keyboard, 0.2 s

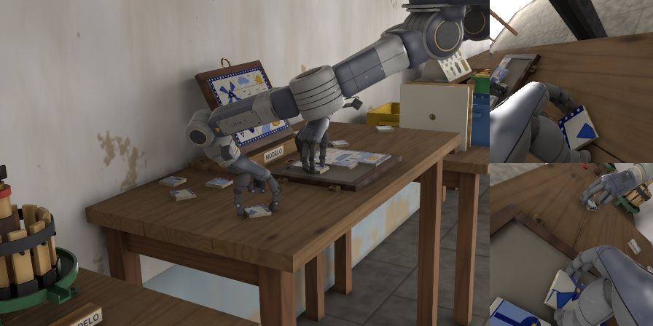R 176 495 1671, 0 100 0, -57 0 -82, 49, tips 14 12 124, 24 76 125, 6 76 125, -10 43 56, -22 42 51. L 2 508 1390, 1 100 0, -96 1 -29, 67, tips 15 -5 124, 24 -88 125, 6 -88 125, -10 -40 66, -21 -39 59. Base. Camera 522, -1 27 96, 100 5 0

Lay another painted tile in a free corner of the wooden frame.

R> x15 thumb 2 0 0 L> x1
